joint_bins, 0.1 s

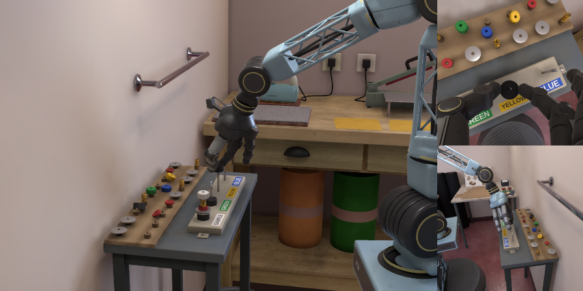R joints -16 -8 -40 127 -20 36 115, 519 -264 98, 34 -28 -90, -58 -81 4, 26, tips 0 -27 176, 30 95 176, 0 23 178, -30 95 176. Torso joints 274. Camera 495 1294 607, 2 -96 -28, -100 -2 0

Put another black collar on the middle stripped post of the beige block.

128 131 127 130 129 124 127 19 128 128 128 128 128 128 128 128 128 128 128 128 128
